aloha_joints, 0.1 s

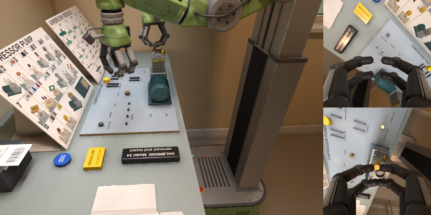R joints -23 -32 67 81 124 152 -55, 373 -40 1001, -4 12 -99, -95 -30 0, 10, tips 18 -13 131, 18 13 131, -18 6 130, -18 -5 130. L joints 6 -14 67 59 121 147 -114, 490 238 1007, 0 0 -100, 65 -76 0, 15, tips 19 15 131, 18 -16 131, -18 -15 130, -18 15 130. Torso joints 827. Base. Camera 390 846 1278, -4 -83 -55, -100 5 0
[0.098, -0.248, 1.168, 1.037, 2.111, 2.558, -1.994, 0.12, 0.019, 0.015, 0.131, 0.018, -0.016, 0.131, -0.018, -0.015, 0.130, -0.018, 0.015, 0.130, -0.403, -0.561, 1.164, 1.411, 2.165, 2.656, -0.957, 0.08, 0.018, -0.013, 0.131, 0.018, 0.013, 0.131, -0.018, 0.006, 0.130, -0.018, -0.005, 0.130, 0.827, 0.000, 0.000, 0.000]

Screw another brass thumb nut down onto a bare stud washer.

[0.098, -0.252, 1.182, 1.025, 2.116, 2.552, -1.990, 0.12, 0.019, 0.015, 0.131, 0.018, -0.016, 0.131, -0.018, -0.015, 0.130, -0.018, 0.015, 0.130, -0.413, -0.508, 1.044, 1.524, 2.163, 2.625, -0.402, 0.00, 0.018, -0.008, 0.128, 0.018, 0.004, 0.126, -0.018, -0.002, 0.126, -0.018, 0.002, 0.126, 0.826, 0.000, 0.000, 0.000]
